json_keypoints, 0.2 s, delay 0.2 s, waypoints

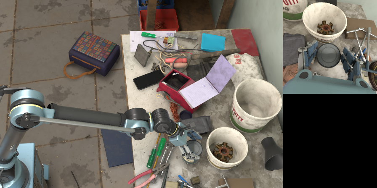R 1118 -11 115, 64 -18 -74, -27 -96 0, 87. Camera 736 -713 1748, 9 52 -85, 99 -10 4
{"arm": {"points": [1041.0, 11.1, 203.7, 1132.6, 40.2, 114.3, 1103.7, -62.3, 114.7]}}

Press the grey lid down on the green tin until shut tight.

{"arm": {"points": [1041.0, 10.5, 205.1, 1129.2, 26.8, 115.9, 1107.5, -49.9, 116.0]}}
